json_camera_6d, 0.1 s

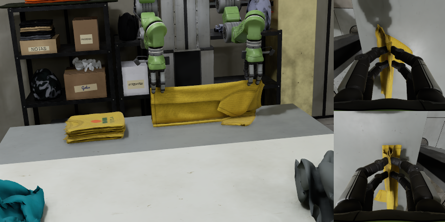R -38 -90 1897, 3 92 39, -14 -38 92, 0, tips 18 -7 147, 18 9 147, -18 8 147, -18 -8 147. L 361 -125 1942, 3 92 38, 14 37 -92, 0, tips 19 7 147, 18 -9 147, -18 -6 147, -18 11 146. Base. Camera 628, -5 -96 -29
{"right": {"position": [-0.038, -0.090, 1.897], "rotation": [-0.990, 0.082, -0.115, -0.137, -0.379, 0.915], "gripper": 0.000, "thumb": [0.018, -0.007, 0.147], "index": [0.018, 0.009, 0.147], "middle": [-0.018, 0.008, 0.147], "ring": [-0.018, -0.008, 0.147]}, "left": {"position": [0.361, -0.125, 1.942], "rotation": [0.989, -0.086, 0.120, 0.144, 0.373, -0.917], "gripper": 0.000, "thumb": [0.019, 0.007, 0.147], "index": [0.018, -0.009, 0.147], "middle": [-0.018, -0.006, 0.147], "ring": [-0.018, 0.011, 0.146]}, "base": [0.000, 0.000, 0.000]}

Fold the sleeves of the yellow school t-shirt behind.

{"right": {"position": [-0.036, -0.079, 1.886], "rotation": [-0.991, 0.083, -0.110, -0.134, -0.406, 0.904], "gripper": 0.000, "thumb": [0.018, 0.028, 0.122], "index": [0.018, -0.038, 0.110], "middle": [-0.018, -0.038, 0.108], "ring": [-0.018, 0.040, 0.107]}, "left": {"position": [0.363, -0.114, 1.931], "rotation": [0.989, -0.087, 0.120, 0.145, 0.399, -0.905], "gripper": 0.000, "thumb": [0.019, -0.027, 0.123], "index": [0.018, 0.037, 0.110], "middle": [-0.018, 0.039, 0.108], "ring": [-0.018, -0.036, 0.110]}, "base": [0.000, 0.000, 0.000]}
